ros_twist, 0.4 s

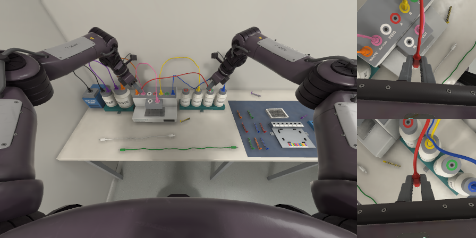R 697 -180 243, 21 33 -92, 75 -66 -7, 14. L 675 220 240, 8 -38 -92, -80 -58 17, 14. Base. Head 0 52. Camera 135 0 674, 61 0 -79, 0 -100 0

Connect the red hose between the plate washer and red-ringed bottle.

right_twist: {linear: {x: 0.111, y: 0.131, z: -0.017}, angular: {x: 0.25, y: -0.26, z: -0.60}}
right_gripper: {position: 0.007}
left_twist: {linear: {x: 0.128, y: -0.044, z: -0.041}, angular: {x: -0.30, y: -0.27, z: 0.46}}
left_gripper: {position: 0.007}
cmd_vel: {linear: {x: 0.000, y: 0.000}, angular: {z: 0.000}}
head: {pan: 0.00, tilt: 0.00}
